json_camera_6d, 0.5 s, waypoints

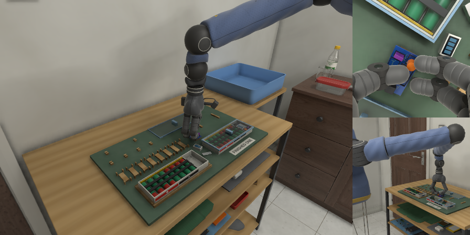R 67 67 853, 0 87 49, -34 46 -82, 3, tips 0 -14 159, 15 13 161, -15 9 159. Base. Camera 520, 1 -87 -50
{"arm": {"position": [0.067, 0.067, 0.853], "rotation": [0.940, 0.168, -0.298, -0.342, 0.464, -0.817], "gripper": 0.003, "thumb": [0.000, -0.014, 0.159], "index": [0.015, 0.013, 0.161], "middle": [-0.015, 0.009, 0.159]}, "base": [0.000, 0.000, 0.000]}

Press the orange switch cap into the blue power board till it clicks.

{"arm": {"position": [0.066, 0.074, 0.856], "rotation": [0.940, 0.168, -0.298, -0.342, 0.464, -0.817], "gripper": 0.000, "thumb": [0.000, -0.012, 0.157], "index": [0.015, 0.010, 0.159], "middle": [-0.015, 0.009, 0.158]}, "base": [0.000, 0.000, 0.000]}
